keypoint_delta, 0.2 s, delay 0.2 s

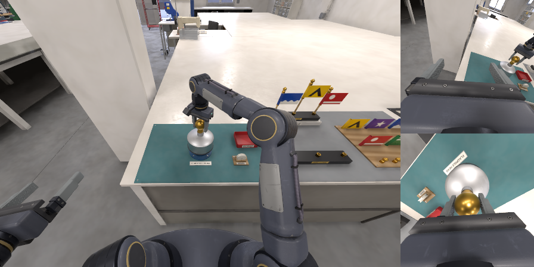R 1 473 517, 0 100 1, -85 0 53, 53. L -358 331 159, -10 28 96, 97 -17 15, 110. Base. Head 0 45. Camera 665, 0 71 71, 100 0 0

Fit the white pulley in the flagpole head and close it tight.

R499499502499500561505502437 L500500500 B500500500 E501500
